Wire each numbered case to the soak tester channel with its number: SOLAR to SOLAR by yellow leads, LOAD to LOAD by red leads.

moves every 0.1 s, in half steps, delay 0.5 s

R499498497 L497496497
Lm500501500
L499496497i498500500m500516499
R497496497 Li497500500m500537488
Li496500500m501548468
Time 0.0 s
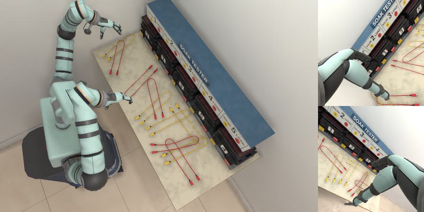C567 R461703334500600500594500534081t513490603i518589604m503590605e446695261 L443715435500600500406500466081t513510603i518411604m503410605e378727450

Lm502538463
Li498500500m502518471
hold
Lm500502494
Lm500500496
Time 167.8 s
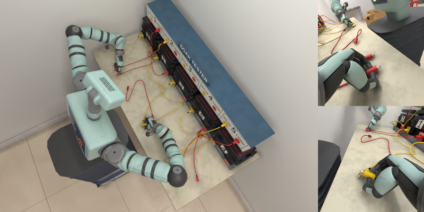C567 R484815347445583496492499600000t516530588i516548589m505537558e523742264 L431818448458588477451500587000t515471589i516453590m505464559e380744462

R504470517515454465500m500500498 L510478502514546467500m500500498
R504470517515454465500e495474537 L510480502514548469500
R505472518512452466500 L511482505514548469500
R506472520512452466500 L513484506514548469500
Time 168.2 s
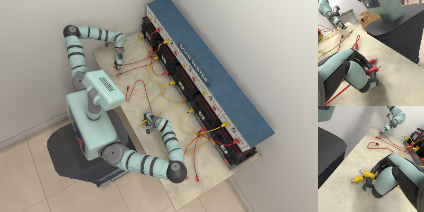C567 R486808350467594492463495593001t516529589i516549591m505537555e523736268 L433812448466593486464501593001t515472590i515452591m505464556e378743461

R506470520512454466500 L515486506515548471500t501490495m500499499
R510470522510454467500t501510495i500489493m500501499 L517486507515548471500
R509470524510452467500t501509496i500490494 L518486510514550473500
R511468524509452469500 L518490510515552476500
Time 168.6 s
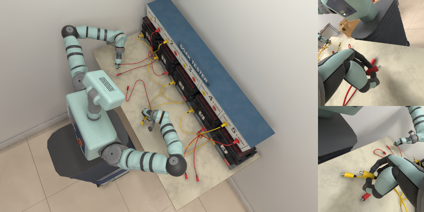C567 R488801355499600497428501570001t515529589i517549591m505537553e522728276 L437808450492599507504494600001t515472590i515452591m505464554e375742460

R511468524507452468500t503510495i497490493 L519490511515552476500
R513470525507450468500t502509496i501491495 L519490511515550476500
R515468526506450470500 L521490511515550476500
R517468527505452469500 L520492513516552479500
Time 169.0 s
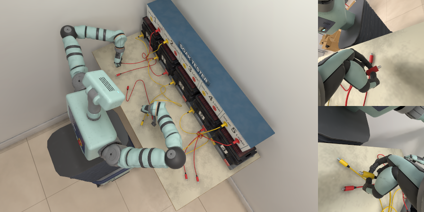C567 R491796360521598508412515544001t515529589i521548591m505538553e520724282 L441806453515598515534481592002t515472590i515452591m505463553e374742460

R516468529503452468500 L522494514518552479500
R517468531502450470500e483478534 L524494515519552482500
R520466530501450472500e481480533 L524494515518554484500
R520468530499452471500e482482531 L525494513518554484500
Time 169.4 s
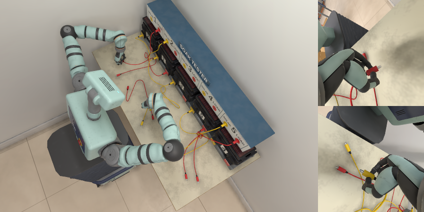C567 R494789367537590525407536510002t516529589i515548591m505538552e518720288 L446804456539591514561463570002t515472590i515452591m505463553e374742460

R521468531499452473500e484486532 L525494513520552485500
R522466534497450472500 L524496515522552485500
R524466534495450472500 L525498513521554487500
R524466534494450473500t500511494i502489493 L525498513522552490500t502487494i503513492
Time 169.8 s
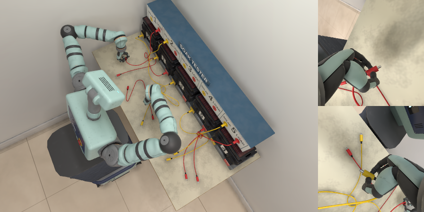C567 R499782375543580542420556477002t516529589i515549591m505538552e515715295 L452803459556583506576446535002t515472590i515452591m505463553e375741460

R524468534491450474500t501514493i503487492 L524498515524552491500t501488495i502512493
R526468535491450476500t501516491i503485490 L524498515524552491500
R526466535488450477500t502518490i502483488 L525498513526552491500t502486493i503514491
R528468536488450477500t503519488i504481486 L525500513525550493500t502484491i502516489
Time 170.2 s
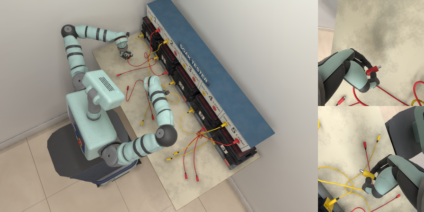C567 R504775383540572556447569450002t516529589i515549591m505538552e511711302 L458803462565576492576435494002t515472590i515452591m505463553e376741460

R528468536485448478500t503520488 L527500514524546495500t503481489i502518487
R529470534484450482500t503521487i505479485 L530504515519532497500t503484491i503516489
R531472535485456485500 L532508516510516498500t503486493i503513491e539492506
R531476533490468489500 L526506511505506498500t502488494i502511493
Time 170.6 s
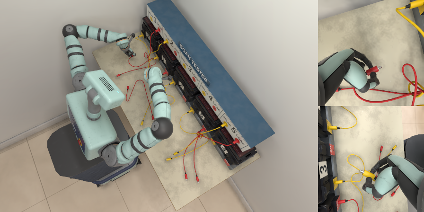C567 R509768392530570565483571431001t516530589i516548590m505538552e506709309 L464803466564574479560435454002t514472590i517452591m505463553e377741460

R533480530496482494500 L510500502503502499500
R523486518 Lt502489495i502510494
R507492505501498498500
Rt502519489i505480485
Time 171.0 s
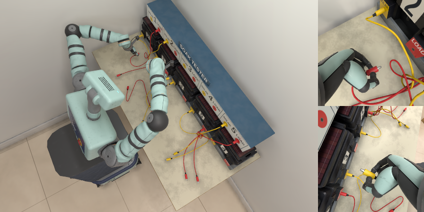C567 R515762400515575564521561424000t516531588i515548590m505538552e502708317 L470805469558576472541442429001t514472590i516453591m505463553e381741461

Rt501515492i504483489m500500499
Rt500511495i503487492
Rt500508497i502489494
R499498497
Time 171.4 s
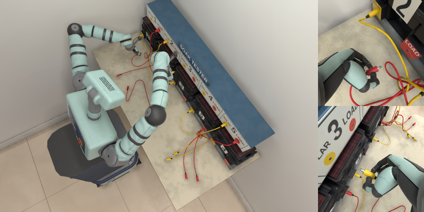C567 R521759406510577563532557425000t516531589i515548591m505538552e499710323 L473806470558576472540443428002t515472590i516452591m505463553e384740462

Rm500500501
hold
hold
Rt502510495
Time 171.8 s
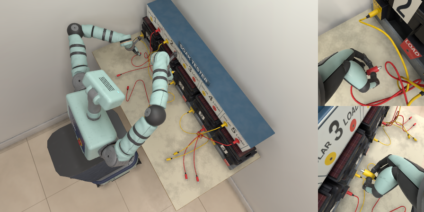C567 R521759406510577563533557425001t516530589i515548591m505538552e499710324 L473806470558576472540443428002t515472590i518453591m505463553e384740462

hold
R506498501499502502500 L501494503499496502500
R525498513498508504500 L505484513495486507500
R540500524498514506500 L511480524493482510500
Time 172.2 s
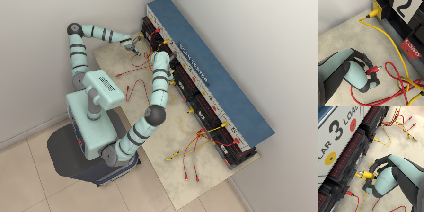C567 R521759406510577563533557425001t515529590i519548591m505538552e499710324 L473806470558576472540443428002t515472590i518453591m505463553e384740462

R545500526499516508500t503512494i500488492 L524484536498488506500i500511493
R540500524499512506500t503515492i500485490 L537492536t503486493i501513491
R530500517t503517490i501484488 L545500522t503484491i501515489
R522498510t503520488i504483488 L546506505500500500500t504481489i503517487
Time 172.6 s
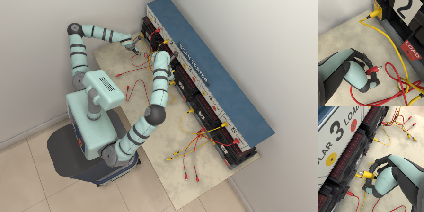C567 R523759407510577563531557424001t515529590i519548591m505538552e499710324 L473805471558577473542443430002t515472590i518453591m505463553e385740462

R511496500501502498500t502521487i504482487 L537508490t504479487i504519486
Rt502516491i503485491 L524506484t503477485i505521484
R497496497t501512494i502489494m500500499 Lt502479487i505520486
Rt501510496i502491495 Lt501483490i504517489m500499499
